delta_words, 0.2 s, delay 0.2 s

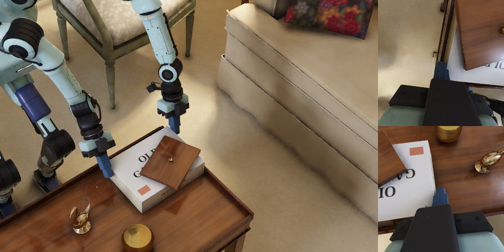R -178 1575 1162, 35 75 -56, -76 -11 -64, 0. L 26 1576 1348, 9 96 -28, -75 -11 -65, 0. Camera 2062, 3 76 65, 100 -5 0

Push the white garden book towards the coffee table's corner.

R right 3 down 1 away 15 tipaway 1 L left 10 down 2 near 5 cw 1 tipleft 2 open 1
